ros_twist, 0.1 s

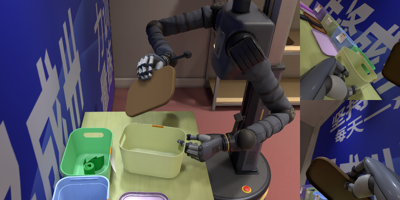R 430 298 260, 21 93 -29, 54 14 83, 0, tips 16 40 123, 21 53 125, 5 52 124, -12 49 121, -28 50 110. L 318 441 85, 87 -48 -11, -49 -87 0, 3, tips 15 -32 124, 16 -57 126, 6 -43 71, -10 -40 63, -21 -39 57. Camera 453 1259 814, -2 -83 -56, -100 2 1

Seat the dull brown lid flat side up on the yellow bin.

right_twist: {linear: {x: -0.025, y: 0.098, z: -0.042}, angular: {x: -0.16, y: -0.71, z: 0.19}}
right_gripper: {position: 0.000}
right_thumb: {thumb_x: 0.000, thumb_y: 0.000, thumb_z: 0.000}
right_index: {index_x: 0.000, index_y: 0.000, index_z: 0.000}
right_middle: {middle_x: 0.000, middle_y: 0.000, middle_z: 0.000}
right_ring: {ring_x: 0.000, ring_y: 0.000, ring_z: 0.000}
right_little: {little_x: 0.000, little_y: 0.000, little_z: 0.000}
left_twist: {linear: {x: 0.000, y: 0.000, z: 0.000}, angular: {x: 0.00, y: 0.00, z: 0.00}}
left_gripper: {position: 0.000}
left_thumb: {thumb_x: 0.000, thumb_y: 0.000, thumb_z: 0.000}
left_index: {index_x: 0.000, index_y: 0.000, index_z: 0.000}
left_middle: {middle_x: 0.000, middle_y: 0.000, middle_z: 0.000}
left_ring: {ring_x: 0.000, ring_y: 0.000, ring_z: 0.000}
left_little: {little_x: 0.000, little_y: 0.000, little_z: 0.000}
